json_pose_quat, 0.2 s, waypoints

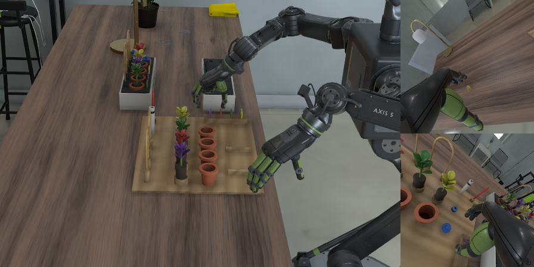R 489 -252 105, 0 -1 -100, 100 -8 0, 67, tips 15 6 125, 23 88 125, 6 88 125, -10 40 66, -21 39 60. L 367 422 258, 0 0 -100, -96 -26 0, 96, tips 15 12 123, 21 -106 124, 4 -106 125, -13 -107 122, -28 -104 102. Base. Camera 576 1563 1008, -3 -87 -49, -100 1 3
{"right": {"position": [0.489, -0.252, 0.105], "rotation": [0.003, 0.736, 0.677, -0.006], "gripper": 0.067, "thumb": [0.015, 0.006, 0.125], "index": [0.023, 0.088, 0.125], "middle": [0.006, 0.088, 0.125], "ring": [-0.010, 0.040, 0.066], "little": [-0.021, 0.039, 0.060]}, "left": {"position": [0.367, 0.422, 0.258], "rotation": [0.001, -0.795, 0.607, -0.001], "gripper": 0.096, "thumb": [0.015, 0.012, 0.123], "index": [0.021, -0.106, 0.124], "middle": [0.004, -0.106, 0.125], "ring": [-0.013, -0.107, 0.122], "little": [-0.028, -0.104, 0.102]}, "base": [0.000, 0.000, 0.000]}

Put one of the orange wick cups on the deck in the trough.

{"right": {"position": [0.492, -0.225, 0.104], "rotation": [0.003, 0.781, 0.624, -0.006], "middle": [0.006, 0.088, 0.124]}, "left": {"position": [0.368, 0.422, 0.258], "rotation": [0.001, -0.795, 0.607, -0.002]}}
